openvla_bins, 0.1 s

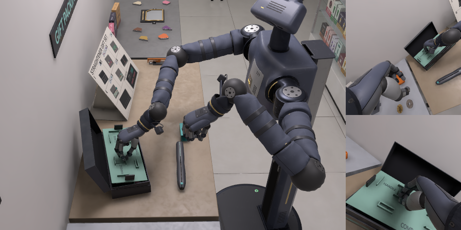R -186 165 1585, -18 88 43, -93 -1 -36, 0, tips 15 42 124, 23 54 125, 6 54 125, -10 43 56, -22 42 51. L 71 73 1295, -1 77 64, 100 -3 4, 10, tips 15 -29 124, 15 -65 125, 6 -43 74, -10 -40 66, -21 -40 60. Base. Camera 2112, 1 -77 -64

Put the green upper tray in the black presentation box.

128 129 129 128 128 128 0 128 128 128 128 128 128 128 128 128 128 128 128 128 128 128 128 128 128 128 128 128 27 128 128 128 128 128 128 128 128 128 128 128 128 128 128 128 128 128 128
